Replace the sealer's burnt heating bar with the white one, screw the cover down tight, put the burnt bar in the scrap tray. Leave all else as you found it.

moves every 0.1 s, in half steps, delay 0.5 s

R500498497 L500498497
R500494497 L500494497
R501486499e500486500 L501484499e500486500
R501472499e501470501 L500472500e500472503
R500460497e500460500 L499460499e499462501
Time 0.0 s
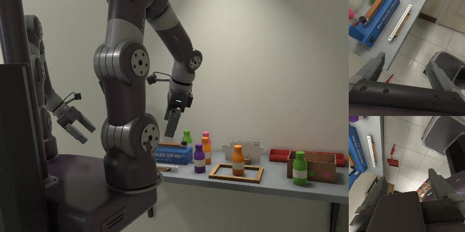C512 R494558475470592526503528404094e481465413 L411576533563577510495517402094e385474490

R499450499e497458497 L500450497e500456494
R499446499e496458496 L500446497e503454492
R500454497e499460499 L500454497e501458496
R501460499e500462500 L501458499e500460500
R501464499e501460501 L501462499e500460503
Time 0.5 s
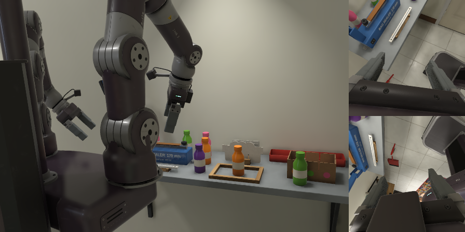C512 R494553475470592526503528404094e481462413 L411571533563577510495517402094e385471490

R500462497e501460501 L501460499e499460501
R501458499e500458500 L499458499e500460500
R500460497e501460501 L500460497e499460501
R500460497e500460500 L500460497e499460501
R501458499e500460500 L501458499e500460500
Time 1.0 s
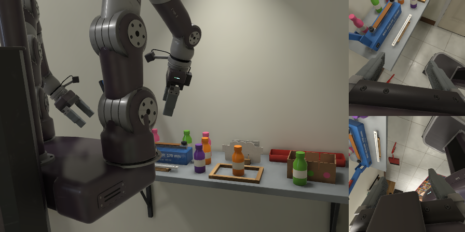C512 R494540475470592526503528404094e480451412 L411558533563577510495517402094e385459489

R501458499e500460500 L501458499e500460500
R500464497e501460501 L500462497e500462503
R499474499e504462507 L500472497e497466511
R499486499e503476506
L500496500
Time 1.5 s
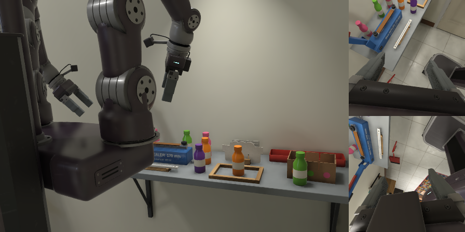C512 R494529475470592526503528404094e480439413 L411547533563577510495517402094e385448489

hold
hold
hold
hold
B505502502
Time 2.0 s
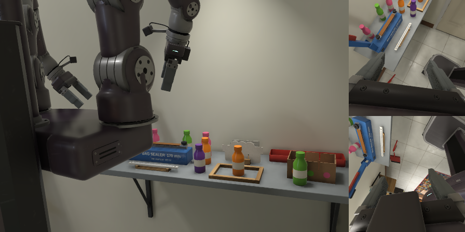C512 R494523475470592526503528404094e481430414 L411541532563577510495517402094e384439491

R501498499 B516507508
B529513515
B541518521
B549521525
B553523527
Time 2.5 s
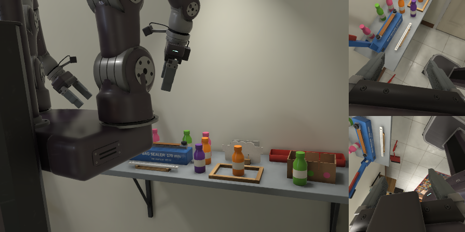C512 R494523475470592526503528404094e481430413 L411540533563577510495517402094e384439490

B551523526
B546520523
B536516519
B524511513
B511505506
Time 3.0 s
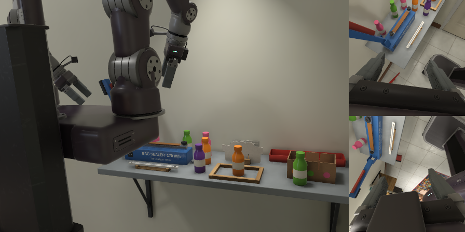C512 R492523502468592523510528404094e483430436 L406541553562577515502517401094e382439507

hold
hold
R506506500499498499500 L509494492503508503500 B500500500
R505518514494494497500 L516496493506518509500
R509534524492490494500 L524492488510532516500
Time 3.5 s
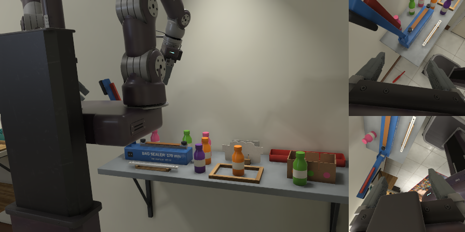C512 R487523529466592520516527405094e483430463 L398541574561577519509517402094e378438526

R514542526492488494500 L534486475514544520500
R517546523493488493500 L542484468518550522500
R517546520493488490500 L542484468518554522500
R515544521493488490500 L539490471517556520500
R515546524494488491460 L540496475515556519460
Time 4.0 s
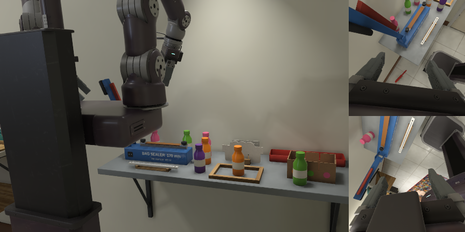C512 R488525529467593517520525405094e485430468 L400540571559579516499521402094e379438526

R515546527496486490460 L543502481515558516460
R515546527497486489464 L543506487515560516460
R515546524499488490500 L545512489512560516486
R515544524497488491500 L547518494511560514500
R517544526500488492500 L548528498510560513500
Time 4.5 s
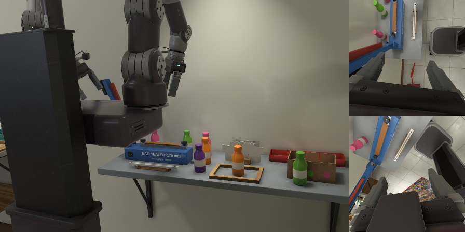C512 R493538536473596506533515407091e490435484 L411537564547588503448530420094e388434519

R515546527502488490500 L551534504510560513500
R514544526502488490500 L552540511511558511500
R514544526500488492500 L553546515510558510500
R517544526500488492500 L556554521510556510500
R517544526502488490500 L558560525510554510500
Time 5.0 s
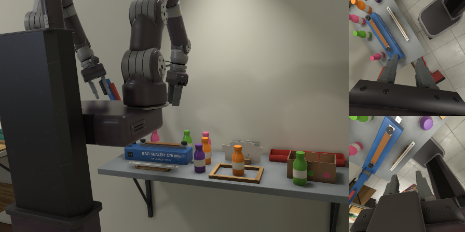C512 R497551544481598499545508411040e493443498 L423541562530595492409526467040e397434520

R514544526503488492500 L559564529511552509500
R514546526503488492500 L562570535513550507500
R515544527504488490500 L562574538514548506500
R515542527504488490500 L562574538513546504500
R511536523504490493500 L553564535511538503500
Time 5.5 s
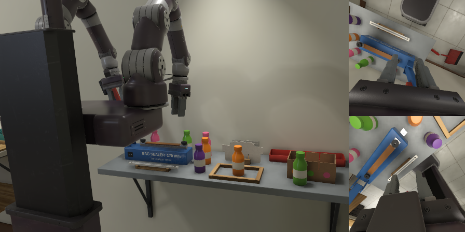C512 R502564552489599497556504417040e495453510 L438554567513598488404515522040e411442533

R508526517503494494500 L541550528511528500500
R504514510503496497500 L525532517508518500500
R501508504 L511516509506510500500
R500502500501498499500 L503506503
hold
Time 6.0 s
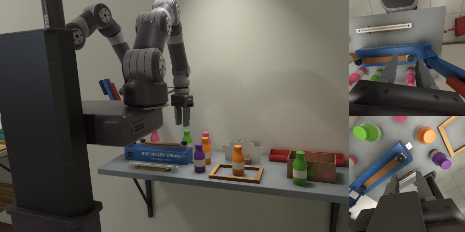C512 R506577560498600499565501424040e496464519 L455574577501600495424504565040e429460544

hold
hold
hold
hold
R497496497 L499496499
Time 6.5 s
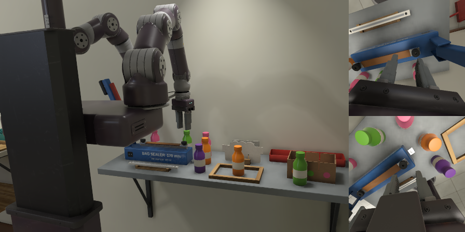C512 R507581562500600500568500427040e496468521 L460580581500600500433500574040e435468546

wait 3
R499512501500508500500 L493510504500508500500
R499526504500518500500 L487526510501516499500
R497546508500528500500 L483546517501526499500
R496560513500534500500 L480560522500534500500
R496558510500526500500 L484558518500526500500
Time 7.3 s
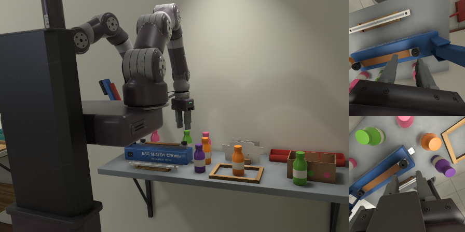C512 R507580562500600500568500427040e496468521 L460580581500600500433500574040e435468546

R497550503501516499500 L487550510500514500500
R499534499 L493536501503506500500
R497520497 L497522497503502500500
R499508496500500500500 L500508497
hold
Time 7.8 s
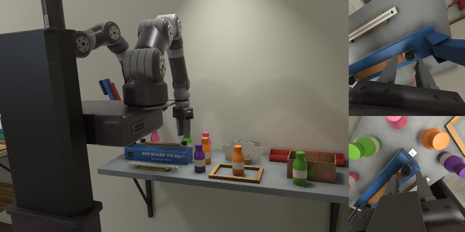C512 R507592565499600500550500414040e497476526 L457591585500600499450501586040e434476551

R500498500
hold
R500498500500498500460 L499498499500498500460
R499498499500492500500 L499498499500492500500
R500498497500480500500 L500498497500480500500
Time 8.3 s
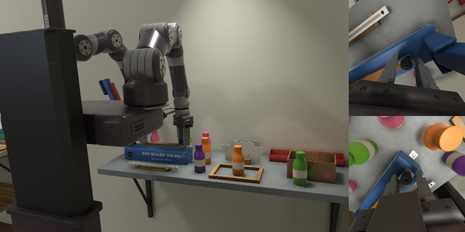C512 R506599565500600500546500411040e497483528 L456599586500600500454500589040e435483554

R500498497500444500500 L500498500500444500500
R500498497500410500500 L500498500500410500500
R500498497500394500500 L499498501500394500500
R499496499500392500500 L499498501500392500500
R499496499500392500500 L499498501500392500500
R499496499501392499500 L497498503500392500500
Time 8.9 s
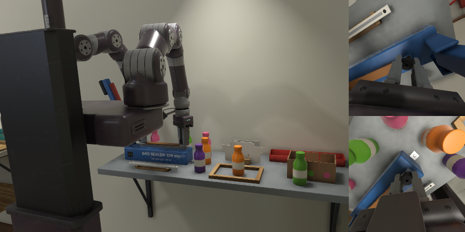C512 R506599565500600500552500415024e497483528 L456599586500600500447500585025e435483554

R499496499501392499500 L497498503500390500500
R499496499500392500500 L497498503501390501500
R499496499500392500500 L496498501501392501500
R499496499500394500500 L494498503500392500500
R499496499500392500500 L494496503499390501500
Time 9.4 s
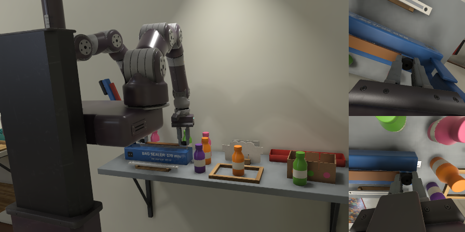C512 R506599565500600500600500493024e497483528 L456599586500600500400500508025e435483554

R497496500500392500500 L493496501500392503500
R497496500500394500500 L494496500500392503500
R497496500500394500500 L493496498500392503500
R497496500501392499500 L493496498499392501500
R497496500501400499500 L493496498499398501500
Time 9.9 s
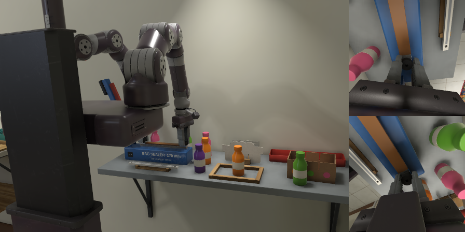C512 R506599565500600500558500581024e497483528 L457599586500600500442500419025e435483554

R497496500500438500500 L494496497499436501500
R497496500500478500500
hold
hold
L499498499500500500500
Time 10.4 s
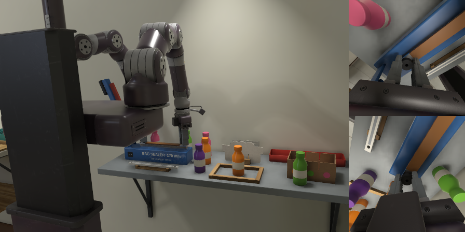C512 R506599565500600500461500592024e497483528 L457599586500600500539500408025e435483554

hold
hold
hold
R497496500500508500510 L496498499500508500510
R499496501500522500507 L494498497499522501507
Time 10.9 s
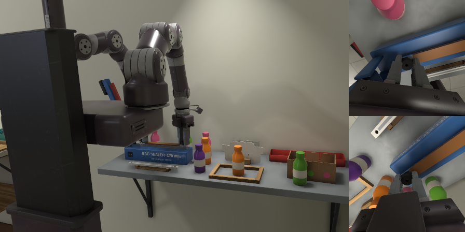C512 R506599565500600500436500577024e497483528 L457599586500600501563500423025e435483554

R499498499500558500500 L494496497499556501500
R497500497500592500500 L497498497500588500500
R499498496500604500500 L499498499500602500500
R500498497500606500500 L499498499500608500500
R499498499500606500500 L500498497500608500500
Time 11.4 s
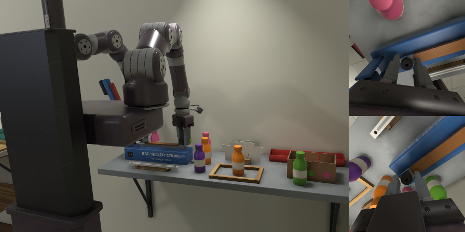C512 R506599566500600500440500580034e497483528 L456599586500600501560501420033e435483554

R499498499500608500500 L500498497499608499500
R499498499500608500500 L499498499499606499500
R500498497500606500500 L499498499500606500500
R500498497500606500500 L499498499501608499500
R499498499500608500500 L500498497501608499500
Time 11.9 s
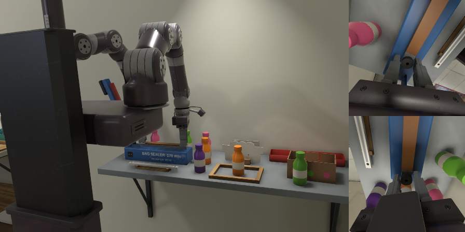C512 R506599566500600500523500597031e497483528 L456599586499600500477500403032e435483554

R499496499500608500500 L499498499500608500500
R499498499500606500500 L499498499500606500500
R499498499500608500500 L499498499500606500500
R500498497500606500500 L499498499500606500500
R500498497501606501500 L500498497500608500500
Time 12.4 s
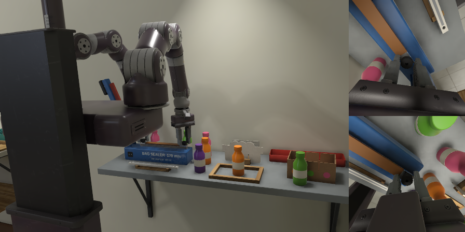C512 R506599566500600500595500531031e497483528 L456598586500600500405500469032e435483554

R499498499501598501487 L500498497501598499487
R499498499500556500500 L499498499501554499500
R499498501500500500500 L497498500501500501500
R499496501500446500500 L497498500501448501500
R499496501501408499500 L497498500500410500500
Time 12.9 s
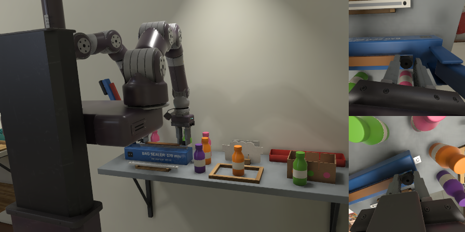C512 R506599566500600500576499435031e496484528 L456598586500600500424500565032e435483554

R499496501501392499490 L497498500500392500490
R499496501501390499500 L497498500500390500500
R499496501500392500500 L497498500500390500500
R499496501500392500500 L497498500500390500500
R499496501503392500500 L497498500500390500500
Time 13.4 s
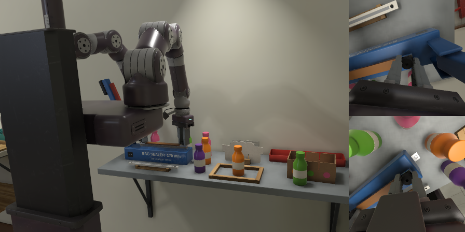C512 R506599565500600499571500430024e497484528 L456598586500600500429500570025e435483553

R499496501503390500500 L497498500500390500500
R499496501500390500500 L497498500499390501500
R499496501500392500500 L497498500499390501500
R499496501500392500500 L497498500500388500500
R499496501500390500500 L497498500500388500500
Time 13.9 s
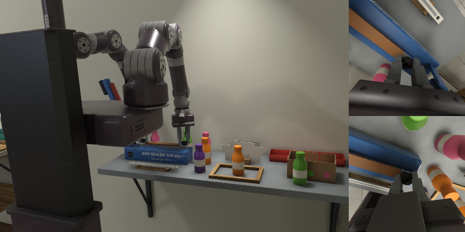C512 R506599565500600499597500525024e496484528 L456598586500600501403500475025e435483553

R499496501500390500500 L497498500500390500500
R499496501500390500500 L497498500500390500500
R499496501500390500500 L497498500500388500500
R499496501500398500500 L497498500500396500500
R499496501500438500500 L497498500500434500500
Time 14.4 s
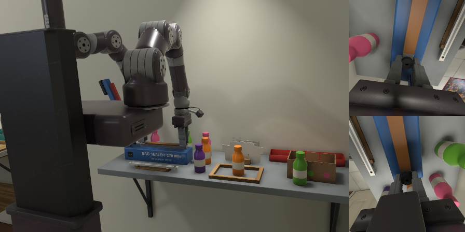C512 R506599565500600500527500596024e497484528 L456598586500600500472500404025e435484553

R499496501500478500500
hold
hold
R499498499500500500500
hold
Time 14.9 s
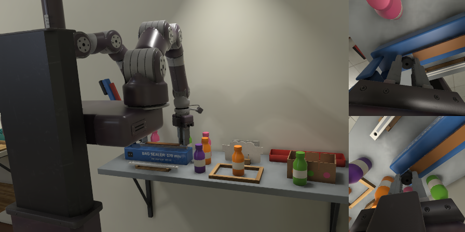C512 R506599565500600500436500577024e497484527 L456598586499600500563501423025e435484553

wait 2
R499498501500510500510 L497498500499506499510
R499496501500524500507 L497498500499520499507
R499498499500558500500 L497498500500556500500
R499498499500590500500 L499498499500592500500
R500498497500606500500 L500498497500606500500
R500498497500608500500 L500498497501608499500
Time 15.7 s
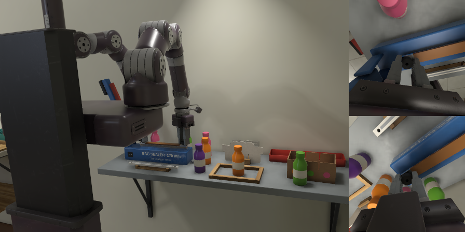C512 R506599565500600500433500574024e497484527 L456598586499600500567501425025e435484553

R499498499500608500500 L500498497501608499500
R499498499500610500500 L499498499500608500500
R499498499500610500500 L499498499500610500500
R499498499500608500500 L499500499500610500500
R499498499500608500500 L499498499500608500500
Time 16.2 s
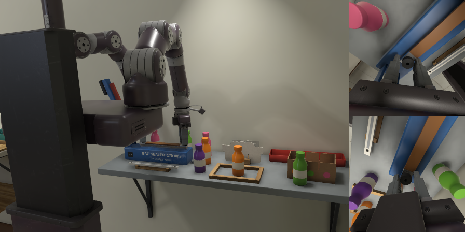C512 R506598566500600500489500599031e497484527 L456598586499600500511500401032e434484553

R499498499500610500500 L500498497500608500500
R499498499500608500500 L500498497501608499500
R500498497500610500500 L499498499501610499500
R500498497500608500500 L499498499500608500500
R499498499500608500500 L499498499500608500500
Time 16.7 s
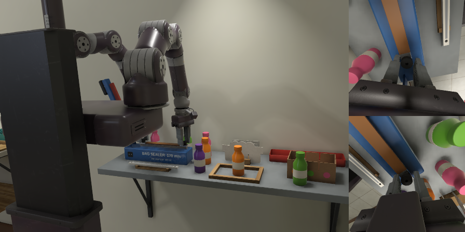C512 R506598566500600500580500560031e497484527 L456598586500600500420500440032e434484553

R499498499500610500500 L499498499500610500500
R499498499500600500487 L499498499500600500487
R500498497500556500500 L500500497500556500500
R499498501501500501500 L500500500503502500500
R499498501501446501500 L499498501500448500500
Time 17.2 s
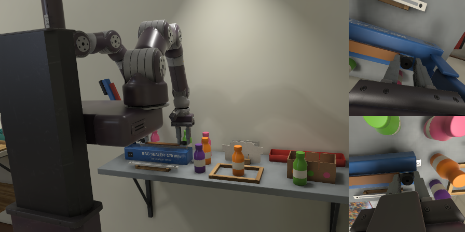C512 R506598566500600500592500462031e496484527 L456598586500600500407500538032e434484553

R499498501503408500500 L499498501500408500500
R499496501501392499490 L499498501500392500490
R499496501501390499500 L499498501500390500500
R499496501500390500500 L499498501500388500500
R499496501500390500500 L497498500500390500500
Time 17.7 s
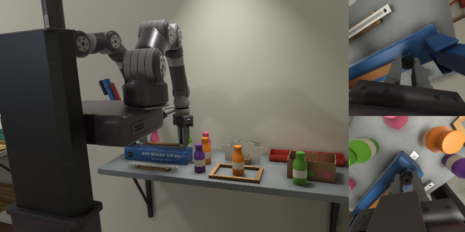C512 R506598565500600499553499415025e497484527 L456598586500600500447500585025e434484553

R499496501500388500500 L497498500500390500500
R499496501501390501500 L497498500499390501500
R499496501501390501500 L497498500499388501500
R499496501500390500500 L496498501499390501500
R499496501500390500500 L496498501499390501500
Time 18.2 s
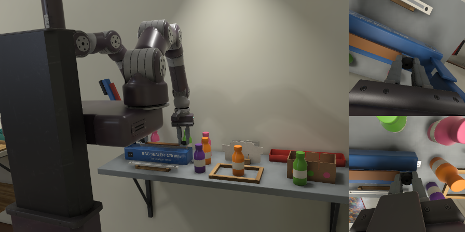C512 R506598565500600500600500494024e496484527 L456598586500600500400500506025e434484553

R499496501500392500500 L496498501499388501500
R499496501500390500500 L496498501499388501500
R499496501501390501500 L496498499499390501500
R499496501501392501500 L496498499499390501500
R499496501501398499500 L496498499499396501500
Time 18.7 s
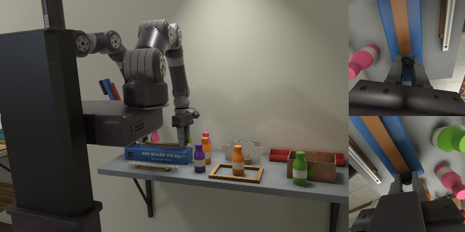C512 R506598565500600500555500583024e496484527 L456598586500600500444500417025e434484553

R499496501501436499500 L496498499499436501500
R499496501501478499500 L496498499499478501500
hold
hold
R499496501501508499510 L496498499500506500510
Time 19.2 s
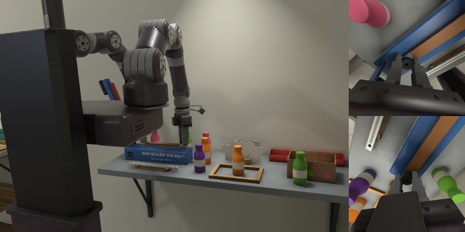C512 R506598565500600500457500590024e497484527 L456598586500600500543500410025e434484553

R499496501501522499507 L496498499500520500507
R499498501500556500500 L497498500500556500500
R499500499500590500500 L499498499500592500500
R500498497500606500500 L500500497500606500500
R500498497500610500500 L500498497500608500500
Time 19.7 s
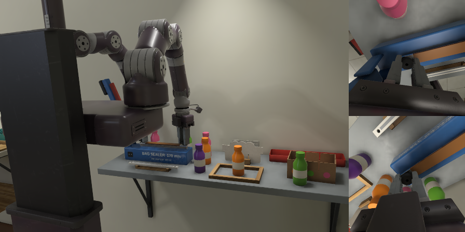C512 R506598565500600500433500575024e496484527 L456598586500600500567500425025e434484553

R500498497500608500500 L500498497500608500500
R499498499500608500500 L499498499500608500500
R499498499500610500500 L499500499500610500500
R499500499500608500500 L499498499500608500500
R500500497500608500500 L499498499500608500500
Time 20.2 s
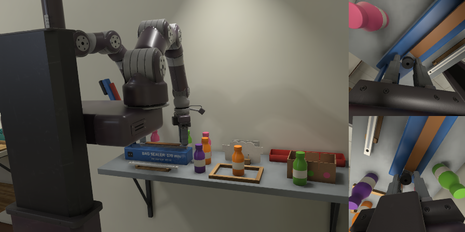C512 R506598566500600500489500599031e496484527 L456598586500600500511500401032e434484553

R499498496500608500500 L500498497500608500500
R499498499500608500500 L500498497500608500500
R499498499500608500500 L499498499500608500500
R499498499500608500500 L499498499500608500500
R500498497500610500500 L499498499501610499500
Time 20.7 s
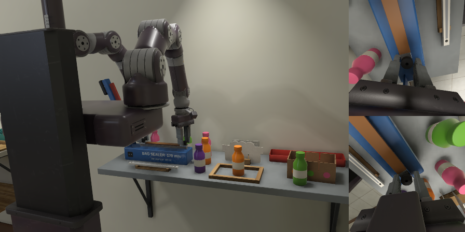C512 R506598566500600500580500560031e496484527 L456598586500600500420500440032e434484553

R500498497501608501500 L499498499501608499500
R499498499501600501487 L499498499500600500487
R499498499500556500500 L500498497500556500500
R499498499500502500500 L497498500500502500500
R499498501500446500500 L497498500500446500500
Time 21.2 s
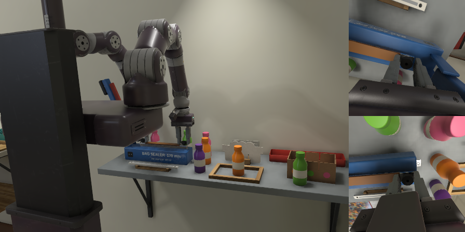C512 R506598566501600500592499461031e496484527 L456598586500600500408500538032e434484553

R499498501500408500500 L497498500500408500500
R499498501500392500500 L497498500500392500490
R499498501500388500490 L497498500500390500500
R499498501500388500500 L497498500500388500500
R499498501503390500500 L497498500499390501500
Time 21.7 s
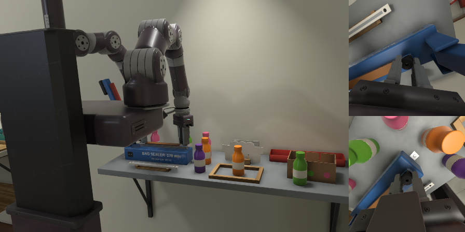C512 R507598565500600500552500415025e496484527 L456598586500600500447500585025e434484553

R499498501501390501500 L497498500499388501500
R499498501500390500500 L497498500500388500500
R499498501500390500500 L497498500500390500500
R499498501500388500500 L497498500499388501500
R499498501500390500500 L497498500499390501500
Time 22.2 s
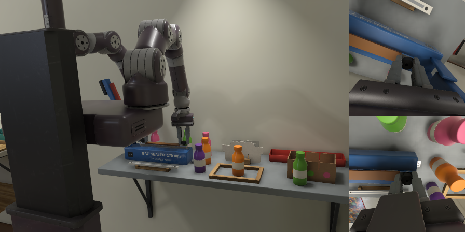C512 R506598565500600499600500494024e496484527 L456598586500600501400500506025e434484552

R499498501500390500500 L497498500499390501500
R499498501500388500500 L497498500499388501500
R499498501500390500500 L496498499499388501500
R499498501501390501500 L496498499499390501500
R500498503501396501500 L496498499499396501500
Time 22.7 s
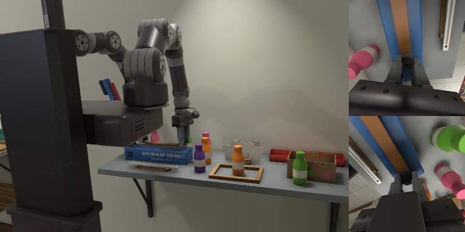C512 R506598565500600500556500583024e496484527 L456598586500600500444500417025e434484552

R500498503501436499500 L496498499500436500500
R500498503501476499500 L496498499500476500500
hold
hold
R499498499500500500500 L499498499500500500500
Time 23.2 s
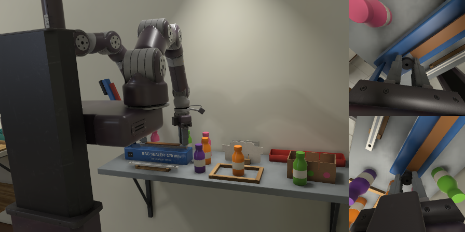C512 R506598565500600500457500590024e496484526 L456598586500600500543501410025e434484552

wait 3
R499498501500506500510 L497498500500506500510
R499498501501520499507 L496498499500520500507
R500498503501556499500 L496498499500554500500
R499498499500590500500 L496498499500590500500
R497498497500604500500 L496498499500606500500
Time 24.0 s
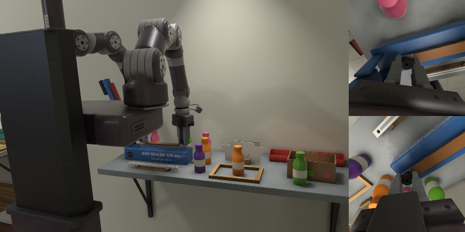C512 R506598565500600499434500575024e496484526 L456598586499600500566501425025e434484552

R499498499500608500500 L499498499500608500500
R499498499500610500500 L500498497500608500500
R500498497500610500500 L500498497500610500500
R500498497500608500500 L499498499500608500500
R499498499500608500500 L499498499500608500500
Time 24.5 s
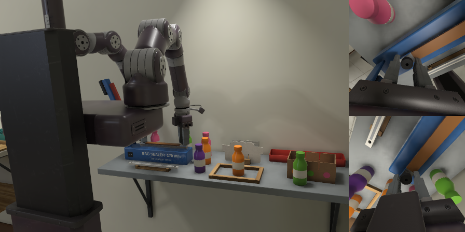C512 R506598566500600500469500595031e496484526 L456598586499600500532501405032e434484552

R499498499500608500500 L499498499500610500500
R499498499500608500500 L499498499500610500500
R500498497500608500500 L499498499500608500500
R500498497500608500500 L500498497500608500500
R499498499500610500500 L500498497500608500500
